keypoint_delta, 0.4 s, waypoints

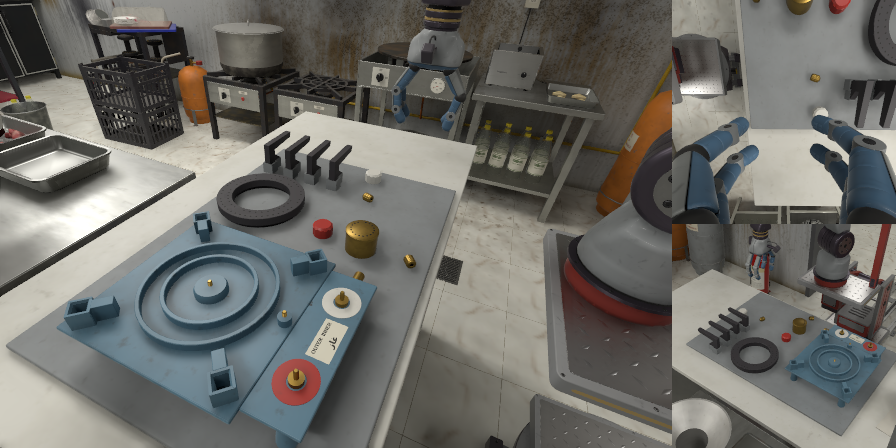R 180 229 670, 0 100 -1, -92 0 38, 69, tips 18 -47 147, 18 39 147, -18 39 147, -18 -39 147. Base. Camera 417, 3 59 80, 100 -4 0

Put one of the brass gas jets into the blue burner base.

R458537493446499482550499517t500515500i500485500m500485500r500515500 B500500500
